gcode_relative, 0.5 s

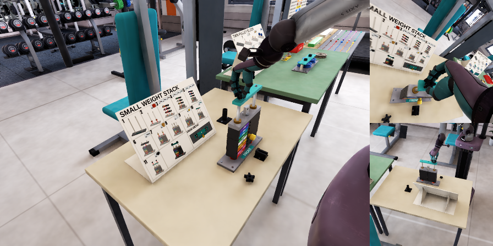R 518 -184 313, 4 1 -100, 97 -23 4, 13, tips 13 31 124, 23 59 123, 6 59 125, -11 43 56, -22 42 51. Base. Camera 127 374 640, 65 -51 -56, -64 -76 -5

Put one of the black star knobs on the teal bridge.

G91 G1 X1.0 Y0.0 Z-0.1 A-0.3 B0.3 C-33.3 S0.0
M100 (thumb) 3.5 10.1 -7.1
M100 (index) -0.1 -5.8 -2.1
M100 (middle) -0.8 -6.3 -5.8
